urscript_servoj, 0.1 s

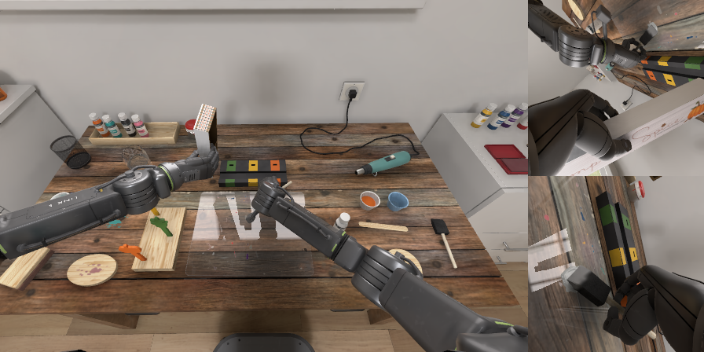R joints 32 7 -57 74 -10 -65 27, 562 -29 781, 18 -40 -90, 91 42 0, 0, tips 15 29 90, 16 45 91, 5 38 52, -8 36 47, -18 35 43. L joints 47 61 -73 116 -7 -14 -24, 552 150 996, 99 -7 -14, 10 96 25, 16, tips 13 -21 104, 17 -57 106, 4 -42 103, -10 -45 102, -23 -48 92. Torso joints 775. Base. Head 0 52. Camera 129 2 1439, 62 0 -79, 0 -100 0
servoj([0.5569, 0.1216, -0.9943, 1.2898, -0.1686, -1.1344, 0.4627]) # right
rq_move(255) # right
set_thumb([0.015, 0.029, 0.090]) # right
set_index([0.016, 0.045, 0.091]) # right
set_middle([0.005, 0.038, 0.052]) # right
set_ring([-0.008, 0.036, 0.047]) # right
set_little([-0.018, 0.035, 0.043]) # right
servoj([0.8234, 1.0730, -1.2823, 2.0319, -0.1233, -0.2450, -0.4246]) # left
rq_move(204) # left
set_thumb([0.013, -0.021, 0.104]) # left
set_index([0.017, -0.057, 0.106]) # left
set_middle([0.004, -0.042, 0.103]) # left
set_ring([-0.010, -0.045, 0.102]) # left
set_little([-0.023, -0.048, 0.092]) # left
set_torso([0.775])
set_base([0.000, 0.000, 0.0000])
set_head([0.0013, 0.9013])

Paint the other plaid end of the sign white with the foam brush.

servoj([0.5536, 0.1148, -0.9966, 1.2801, -0.1763, -1.1262, 0.4707]) # right
set_thumb([0.015, 0.034, 0.088]) # right
set_index([0.017, 0.041, 0.089]) # right
servoj([0.8150, 1.0740, -1.2825, 2.0315, -0.1539, -0.2469, -0.4478]) # left
rq_move(250) # left
set_thumb([0.014, -0.035, 0.101]) # left
set_index([0.017, -0.047, 0.103]) # left
set_little([-0.023, -0.047, 0.092]) # left
